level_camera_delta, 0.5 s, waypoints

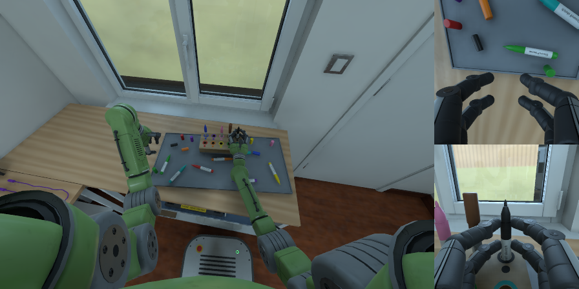R 119 630 556, 6 -1 100, 100 -2 -6, 11, tips 18 -14 147, 18 13 147, -18 12 147, -18 -15 147. L -324 597 438, 1 98 21, -7 21 -98, 35, tips 18 26 147, 18 -26 147, -18 -26 147, -18 26 147. Base. Camera 732, 0 80 60, 100 0 0

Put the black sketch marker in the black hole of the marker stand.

R513495469498508508514t500491500i500511500m500511500r500490500 L506503508498497500501t500500500i500500500m500500500r500500500 B500500500
